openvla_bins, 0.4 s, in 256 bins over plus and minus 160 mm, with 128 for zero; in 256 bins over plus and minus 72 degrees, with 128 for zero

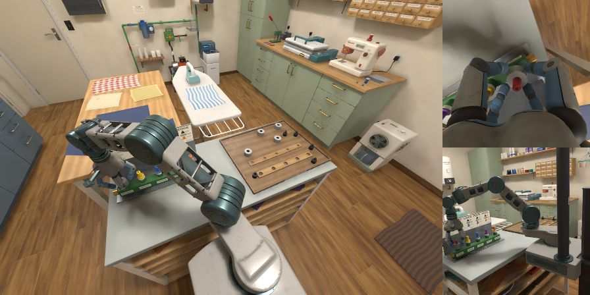R -432 146 704, -1 69 72, -63 -56 53, 49, tips 0 -34 158, 34 0 157, 0 34 158, -34 0 157. Base. Head -23 46. Camera 704, 0 -70 -72

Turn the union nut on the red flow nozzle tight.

128 128 127 128 69 67 77 128 128 128 128 128 128 128 128 128 128 128 128 128 128 128 128 128
